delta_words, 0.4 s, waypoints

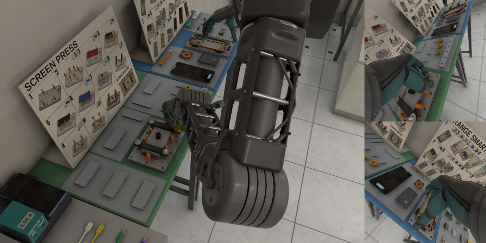R 160 710 1111, 0 100 0, -98 0 21, 96, tips 15 -12 123, 21 106 124, 4 106 125, -13 107 122. L 1 743 669, 0 100 0, 44 1 -90, 13, tips 28 -36 123, 25 -63 125, 2 -63 124, -10 -43 56. Base. Camera 801, 1 73 68, 100 -2 0

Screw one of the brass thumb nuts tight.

R right 0t500500500i500500500r500500500 L near 1 ccw 1 open 23t486515502i499493500m503493501r500502507 B500500500
